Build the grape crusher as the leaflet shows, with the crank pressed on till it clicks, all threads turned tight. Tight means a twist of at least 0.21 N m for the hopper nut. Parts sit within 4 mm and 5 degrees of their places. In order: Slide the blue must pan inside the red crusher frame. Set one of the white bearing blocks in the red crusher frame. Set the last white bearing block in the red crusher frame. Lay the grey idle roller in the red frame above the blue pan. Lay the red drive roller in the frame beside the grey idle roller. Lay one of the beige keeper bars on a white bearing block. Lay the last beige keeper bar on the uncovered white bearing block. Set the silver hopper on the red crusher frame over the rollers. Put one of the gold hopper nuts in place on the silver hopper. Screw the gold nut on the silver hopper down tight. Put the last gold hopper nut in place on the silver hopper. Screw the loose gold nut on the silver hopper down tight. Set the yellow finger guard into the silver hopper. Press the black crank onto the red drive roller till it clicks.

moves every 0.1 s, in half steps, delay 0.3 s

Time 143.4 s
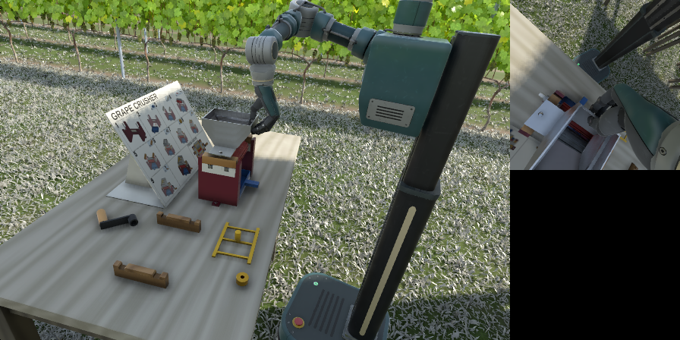C529 R507583465451587507586550490000t516538623i522552626m504551625r488551621l473549609e541509531

hold
Rt500519493i497481491m500495498r500499500
R502500500500500500500t500509497i499491496m500498499
Rt500499500i500501500m500500499r500500499
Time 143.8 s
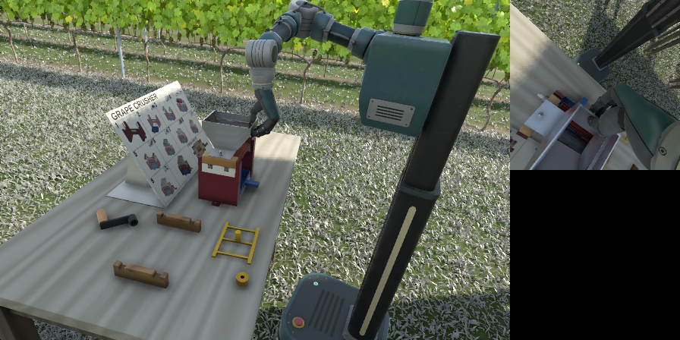C529 R507585465451587507586550490000t516538623i522552626m504552625r488551621l473549609e541509531

R502498498m500501500r500501500l500501500
Rt500499500i500502500m500502500r500502500l500502500
R502494498t500499500i500502500m500503500r500503500l500503500
R508482498t500497500i500504500m500504500r500504500l500505500
R516466497t500490500i500513499m500511500r500509500l500515500
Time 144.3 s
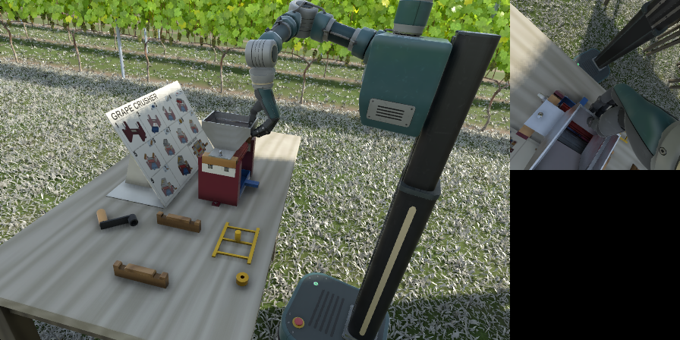C529 R507585465451587507586550489002t516536624i522554626m504553625r488552621l473550609e541509531

R522456496t499485500i499520499m500515500r500514500l499519500
R521454494t499484500m500516500r500518501l499520500
R517458494t499490501i499509500r500512501l500513500e511472502
R515464495t500497500r500507500l500507500
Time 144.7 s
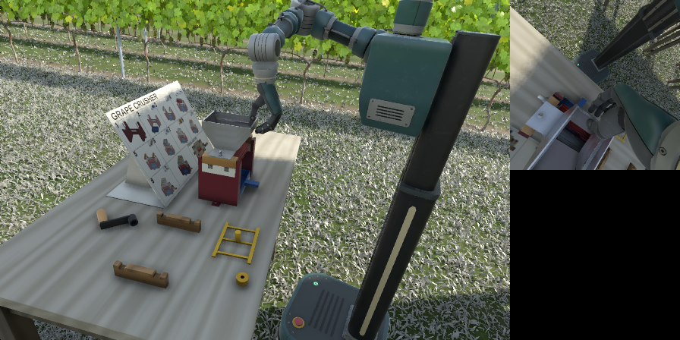C529 R510578465451587507586550489023t516527624i522566625m504564625r488562621l473564609e542506532

R509478496
Rt500501500
Ri500499500
hold
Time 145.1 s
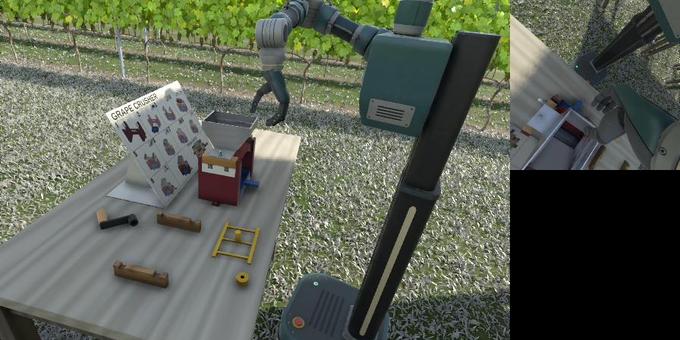C529 R513571464451587507586550490042t515518624i521575625m504574625r488575621l472577609e544501532

hold
Rt500497501i500505501m500503501r500499500
Rt500488502i501515502m500510502r500488495l501494499
Rt500477500i502524500m501521501r501473479l504476491
Rt500475498i502523498m502526500r502467455l507462470
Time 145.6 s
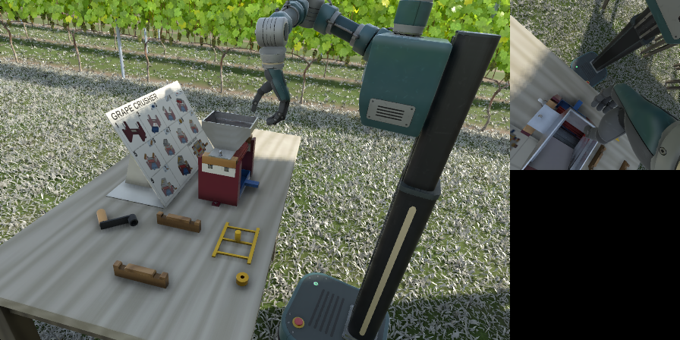C529 R513571464451587507586550489043t515518625i521576626m504575625r488575621l472577609e544501532

Rt500482497m502521499r502481458l505471456
Ri501507498r501496472l502489464
Rr500500489l500499484
Rm500501499
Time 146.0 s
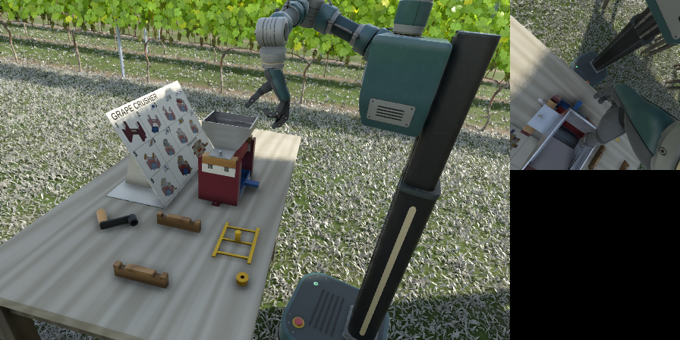C529 R513571464451587507586550490096t515491624i523603625m506602626r490540579l479539579e544501532

Rr500500498l500500498
Rr500500498l501500498
Rt500503501i500498501m500499500l500501497
R502502512500506500500t500510501i500490501m500494500
R503508532498516498500t500515501i500485501m500488500l500501499
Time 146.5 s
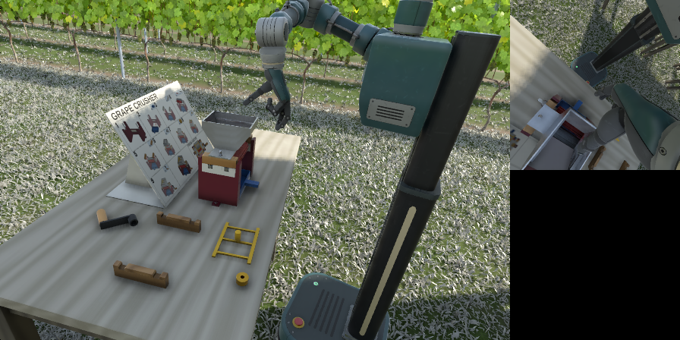C529 R513571464451587507586550490096t515488623i524606624m506606625r490540567l479538561e544501532

R505514554493526497500t500512500i500488500m500488500
R506520568491532498500t500510500i500490500m500488500
R505522574492536500500t500512500i500488500m500488500e548514566
R506520576493536497500t500513500i500488500m500488500e551512561
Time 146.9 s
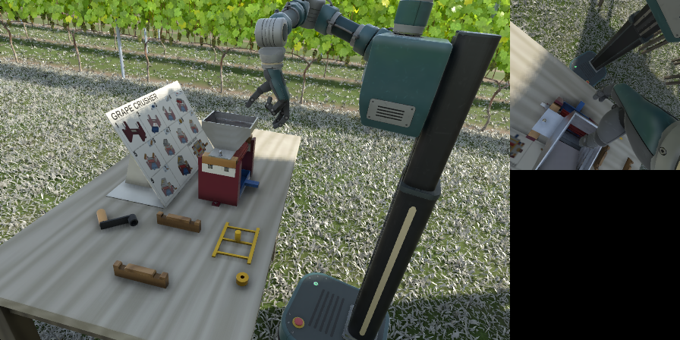C529 R513573470453587511585549479076t515502624i524591625m506595625r490540566l479539560e548503539

R504520577493536497500t500505500i500496500m500489500e553518559
R504522577493538497500t500503500i500496500m500495500e557524560
R504522577493538497500t500498500i500499500m500501500e558522553
R504520577491536498500t501507499i500495499m500498499r500500499l500500499e559522549
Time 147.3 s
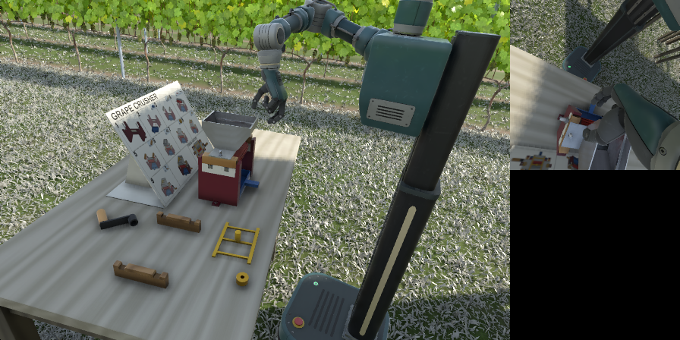C529 R514577488458589517577545455050t515515625i524579626m506580625r490540566l479539560e558506552

R503520575492536500500t500502500i500499500m500497500l501500500e560522545
R503522575494538499500t500507500i500496500m500496500e559524541
R501522573494538499500t501516497i499492499m500492499r500500497l500500498e556520533
R499520574492536500500t500499500i500501500m500500501r500500501l500500501
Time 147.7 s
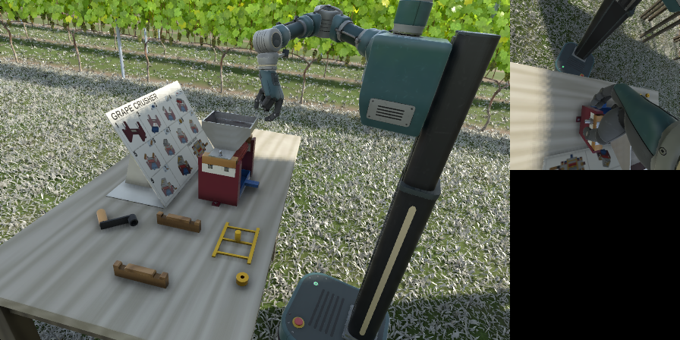C529 R515582505464591522562541433044t515518624i524576625m506577625r490540566l479539559e571511563

R498520572492536500500r500500501l500500501
R500520569492538502500m500504501
R498520568495538503500
R495520566495538503500e540512514
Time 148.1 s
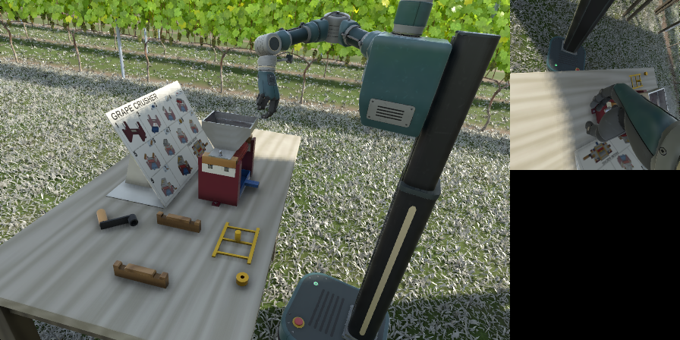C529 R515587521471592525541536416039t515521624i523575625m506575626r490540566l479539559e583516569

R494522562493536504500t500499500
R492520561493536504500
R492522561495536505500
R490520559495538505500
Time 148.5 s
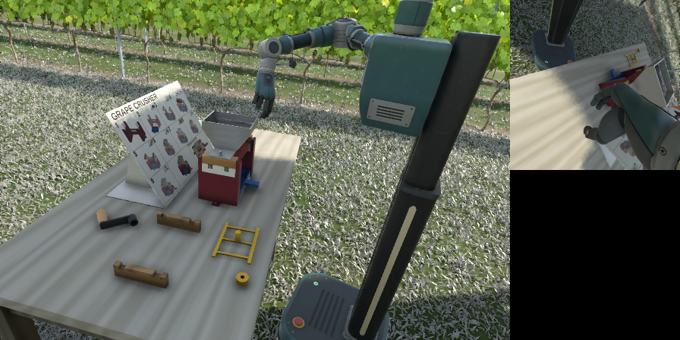C529 R514591536477593527515531406044t515518624i524576625m506577626r490540566l479539560e592519573

R489520555495538505500
R487520554495538507500
R486520552495536507500e515510503
R484520550495536507500e511506502
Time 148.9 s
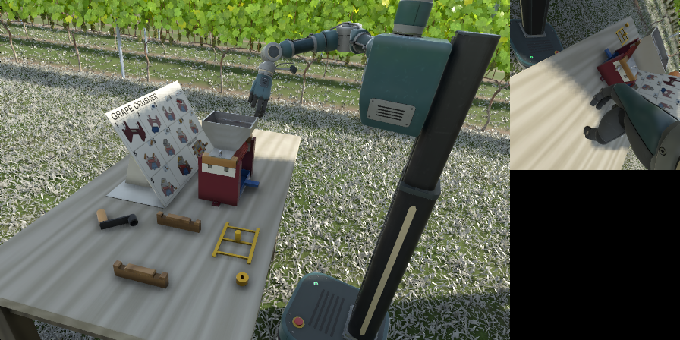C529 R512596549482594529488527404044t515517624i524576625m506577626r490540566l479539560e597523574

R481520547498536509500
R481520545498538509500
R480520543498538509500
R478520543498536509500
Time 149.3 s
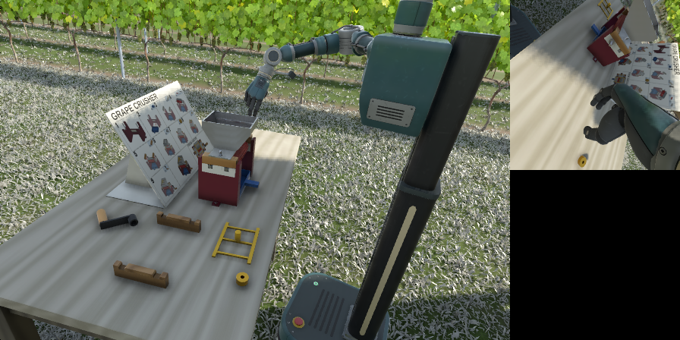C529 R508601560485594530461522410044t515517624i524576625m506577626r490540566l479539560e600525575

R477522539500536508500
R477522537500538508500
R475520536502538508500
R473520536502536510500e479498498
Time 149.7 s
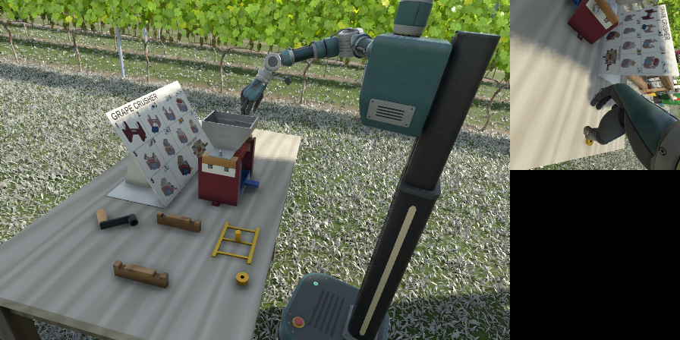C529 R504606570488594532437517424044t515517624i524576625m506577626r490540566l479539560e599527575

R472520532502536510500e473496495
R472520532502536510500e470500494
R472520530504538509500e466502493
R470518531504538509500
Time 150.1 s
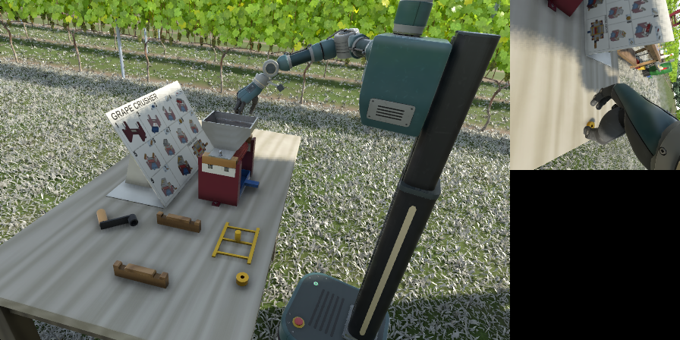C529 R498610578491593535418513444044t515517624i524576625m506577626r490540566l479539560e595527574

R470518531504538507500
R472522530502536508500
R473520528502534510500
R477518527504532507500e478538490
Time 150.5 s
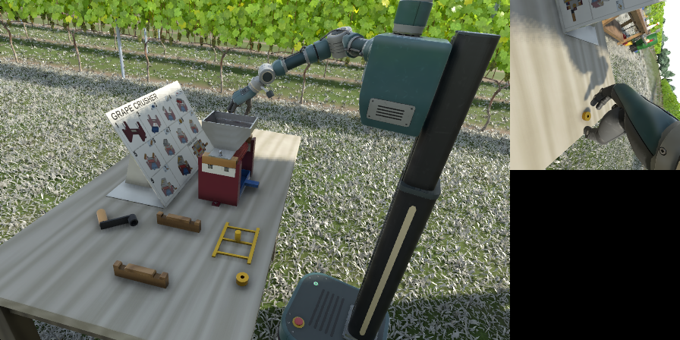C529 R491615586496592538405508469044t515517624i524576625m506577626r490540566l479539560e588527572

R478514523504528507500
R483512518501524506500
R486508513501518506500
R491506508503514504500
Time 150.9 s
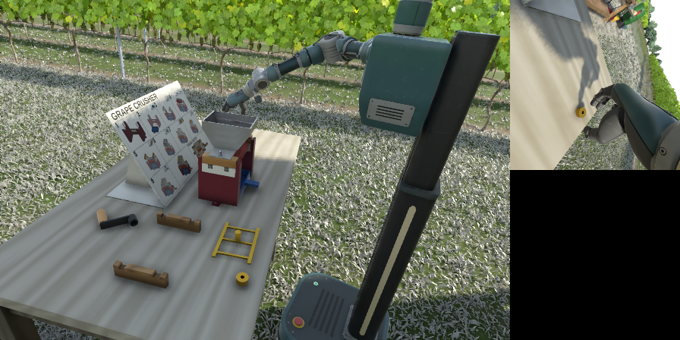C529 R486619592500592540400503492044t515517624i524576625m506577626r490540566l479539560e583534570

R495502503502508502500
hold
R502498498
R504498497500500500500
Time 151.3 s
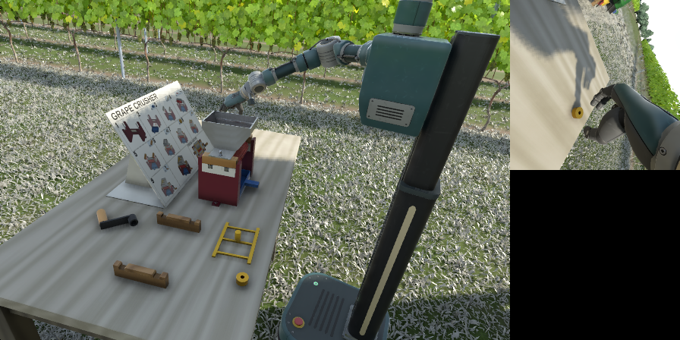C529 R483621595501591541400500502044t515517624i524576625m506577626r490540566l479539560e580536569

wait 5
R501498496
hold
hold
R501500496
R498516492
R496532491
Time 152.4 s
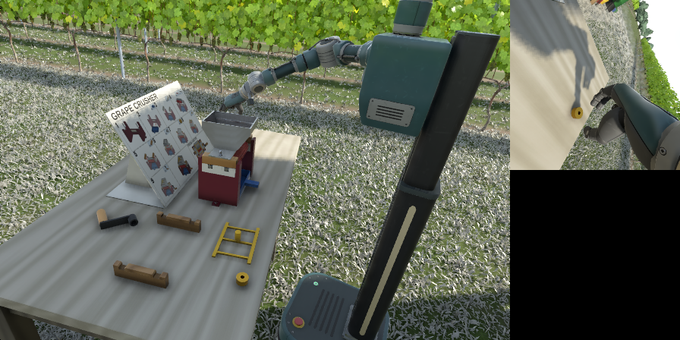C529 R483621595501591541400500502044t515517624i524576625m506577626r490540566l479539560e580536569

R496540491
R499538494
R501530494
R501520496
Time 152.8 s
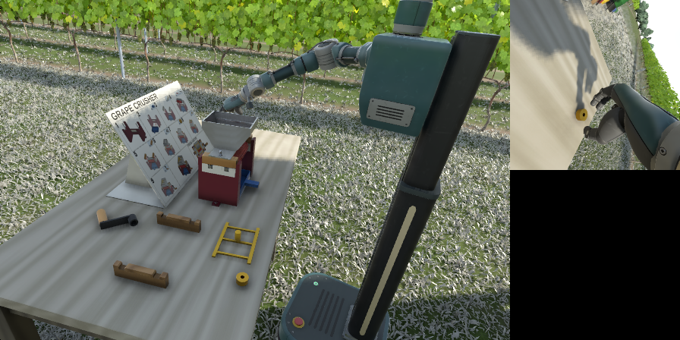C529 R482626594502591540400501502044t515517624i524576625m506577626r490540566l479539560e578540567

R502510498
hold
hold
Rt500503500i500497500m500496500
